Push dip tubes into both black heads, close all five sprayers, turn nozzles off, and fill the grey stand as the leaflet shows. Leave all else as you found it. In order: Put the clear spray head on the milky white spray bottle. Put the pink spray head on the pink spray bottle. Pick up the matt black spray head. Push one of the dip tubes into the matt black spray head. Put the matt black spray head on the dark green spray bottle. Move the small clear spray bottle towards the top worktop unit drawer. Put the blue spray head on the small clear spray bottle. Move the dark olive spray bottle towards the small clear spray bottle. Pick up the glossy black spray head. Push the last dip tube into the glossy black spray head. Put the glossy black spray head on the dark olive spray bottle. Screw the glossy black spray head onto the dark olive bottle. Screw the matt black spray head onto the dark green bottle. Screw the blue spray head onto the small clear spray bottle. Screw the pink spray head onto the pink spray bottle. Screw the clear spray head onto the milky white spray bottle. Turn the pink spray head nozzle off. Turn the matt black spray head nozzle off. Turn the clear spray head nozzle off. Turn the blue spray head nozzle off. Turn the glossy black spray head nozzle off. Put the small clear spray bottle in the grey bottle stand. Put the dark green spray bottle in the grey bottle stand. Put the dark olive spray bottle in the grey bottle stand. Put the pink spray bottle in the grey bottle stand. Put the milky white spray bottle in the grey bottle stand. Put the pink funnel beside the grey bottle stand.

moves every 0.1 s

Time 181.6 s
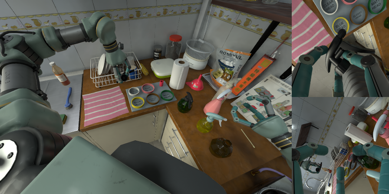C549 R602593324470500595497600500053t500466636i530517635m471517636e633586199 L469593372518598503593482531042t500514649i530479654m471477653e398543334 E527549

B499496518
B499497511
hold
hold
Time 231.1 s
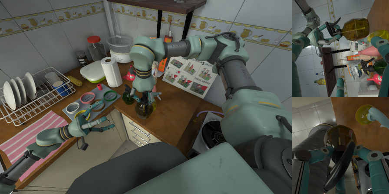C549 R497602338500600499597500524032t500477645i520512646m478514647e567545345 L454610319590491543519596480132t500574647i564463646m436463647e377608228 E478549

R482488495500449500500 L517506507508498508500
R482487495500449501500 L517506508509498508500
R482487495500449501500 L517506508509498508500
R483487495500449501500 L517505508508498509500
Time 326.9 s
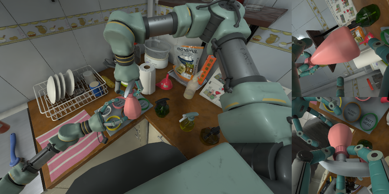C549 R483587334500600500581500559028t500479646i520512646m482512646e553524343 L469617327588499547501600500121t500569646i559466646m441466647e384612240 E478549

L534498516
L527499512
L516498507
hold
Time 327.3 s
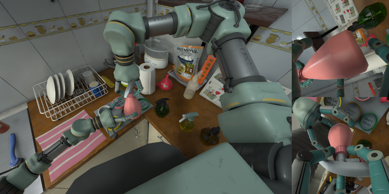C549 R482587334500600500581500559028t500479646i520512646m482512646e552524343 L480617333588500547500600500121t500569646i559466646m441466647e388613248 E478549

Ri479488488m519490490 L502498500
hold
hold
Ri478487487
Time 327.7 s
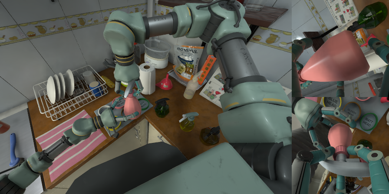C549 R483587334500600500581500559028t500479646i520512646m482512646e552524343 L481617333588500547500600500121t500569646i559466646m441466647e388612248 E478549

Lt500492500i495503500m505503500
hold
Lt500494500i495503500
Lt500499500i495503500m505503500
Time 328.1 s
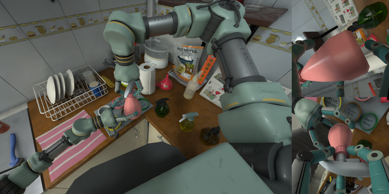C549 R482587334500600500581500559028t500479646i520512646m482512646e552524343 L481617333588500547500600500109t500561646i555468646m445468646e388612248 E478549

Li495503500m505503500
Lt500499500i495503500m505503500
Lt500497500i495503500m505503500
Lt500496500i495503500m505503500
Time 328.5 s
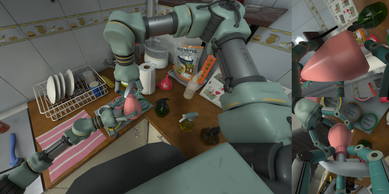C549 R483587334500600500581500559028t500479646i520512646m482512646e552524343 L481617333588500547500600500100t500560646i549472646m451472646e388612248 E478549

Lt500496500i495503500m505503500
Lt500496500i495503500m505503500
Lt500496500i495503500m505503500
Lt500496500i500500501m501500500
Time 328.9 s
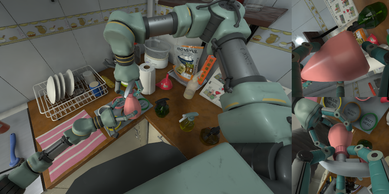C549 R482587334500600500581500559028t500479646i520512646m482512646e552524343 L481617333588500547500600500090t500555646i545474646m455474646e388612248 E478549

Lt500496500
Lt500496500
Lt500495500
Lt500499500i500500499
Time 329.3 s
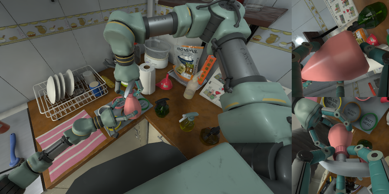C549 R483587334500600500581500559028t500479646i520512646m482512646e552524343 L481617333588500547500600500088t500551646i546474647m455474646e388612248 E478549

Lt500492500i488507499m512507499
Ri478488487m518489490 Lt500482497i475514495m525515495
Lt500473494i465520490m534520489
hold
